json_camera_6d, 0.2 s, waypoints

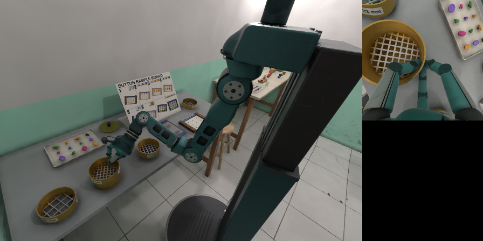R -324 178 769, -67 64 38, 1 -50 87, 0, tips 0 -10 151, 4 2 150, -6 4 151. Camera 666, 8 -82 -57
{"arm": {"position": [-0.324, 0.178, 0.769], "rotation": [-0.739, -0.589, -0.326, 0.015, -0.498, 0.867], "gripper": 0.000, "thumb": [0.000, -0.010, 0.151], "index": [0.004, 0.002, 0.150], "middle": [-0.006, 0.004, 0.151]}}

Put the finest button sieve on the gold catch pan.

{"arm": {"position": [-0.324, 0.182, 0.773], "rotation": [-0.740, -0.604, -0.296, 0.020, -0.460, 0.888], "gripper": 0.036, "thumb": [0.000, 0.017, 0.131], "index": [-0.028, -0.015, 0.119], "middle": [0.027, -0.015, 0.120]}}
